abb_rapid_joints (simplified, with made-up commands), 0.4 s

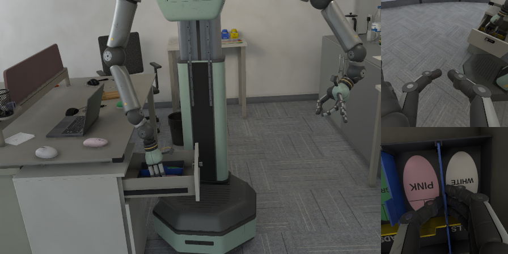R joints 9 24 -70 54 -18 -19 74, 269 -153 31, 7 23 -97, 99 11 10, 2, tips 0 -11 144, 23 9 146, 0 9 146, -23 9 146. L joints -49 62 4 65 -35 57 94, 209 537 326, 53 -63 -57, -77 -64 0, 10, tips 0 15 145, 23 -102 129, 0 -12 147, -23 -101 131. Torso joints 810. Base. Camera 1793 284 912, -91 -17 -38, -16 99 -6
T_ROB_R: MoveAbsJ [9.3,24.0,-70.2,53.8,-17.6,-18.7,74.3], v10, fine, tool0;
T_ROB_R: g_MoveTo 1.8;
T_ROB_R: Set_thumb [0.0,-10.7,144.1];
T_ROB_R: Set_index [23.0,8.7,146.0];
T_ROB_R: Set_middle [0.0,8.8,146.4];
T_ROB_R: Set_ring [-23.0,9.0,145.9];
T_ROB_L: MoveAbsJ [-49.3,61.8,3.7,65.3,-35.3,56.5,93.7], v10, fine, tool0;
T_ROB_L: g_MoveTo 9.5;
T_ROB_L: Set_thumb [0.0,14.7,145.2];
T_ROB_L: Set_index [23.0,-102.3,128.8];
T_ROB_L: Set_middle [0.0,-12.5,146.7];
T_ROB_L: Set_ring [-23.0,-101.0,130.7];
Set_torso [810.4];
Set_base [0.0,0.0,0.0];

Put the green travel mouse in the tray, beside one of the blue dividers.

T_ROB_R: MoveAbsJ [7.2,31.5,-68.0,69.7,-20.4,-26.4,77.4], v200, fine, tool0;
T_ROB_R: g_MoveTo 18.5;
T_ROB_R: Set_thumb [0.0,-18.6,144.6];
T_ROB_R: Set_index [23.0,17.9,146.0];
T_ROB_R: Set_middle [0.0,17.2,146.4];
T_ROB_R: Set_ring [-23.0,17.7,145.9];
T_ROB_L: MoveAbsJ [-49.3,61.8,3.7,65.2,-35.3,56.5,93.7], v10, fine, tool0;
T_ROB_L: g_MoveTo 9.9;
T_ROB_L: Set_thumb [0.0,15.2,145.3];
T_ROB_L: Set_index [23.0,-102.4,128.7];
T_ROB_L: Set_middle [0.0,-12.8,146.9];
T_ROB_L: Set_ring [-23.0,-103.5,129.0];
